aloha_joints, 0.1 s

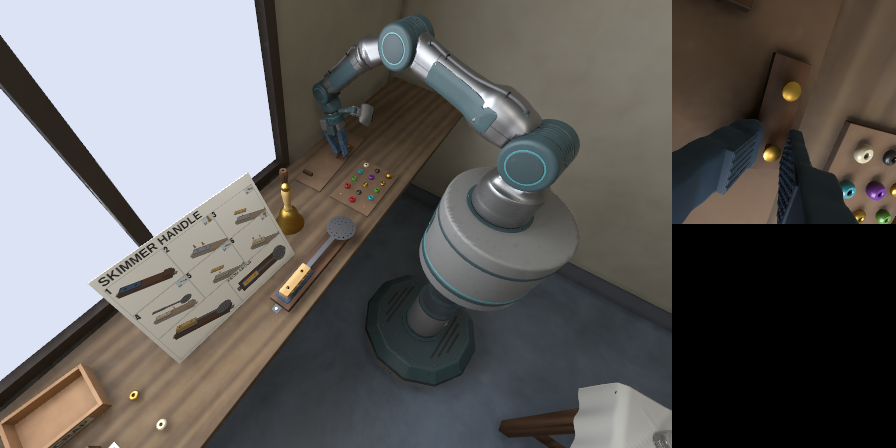R joints 6 71 67 -6 63 -102, 617 -89 31, -36 -6 -93, -92 -15 36, 19. Torso joints 278. Base. Camera 53 698 863, 35 -48 -81, -76 -64 5
[0.111, 1.241, 1.169, -0.108, 1.091, -1.777, 0.21, 0.278, 0.000, 0.000, 0.000]

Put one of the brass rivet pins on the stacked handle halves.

[0.110, 1.258, 1.151, -0.108, 1.092, -1.776, 0.21, 0.278, 0.000, 0.000, 0.000]
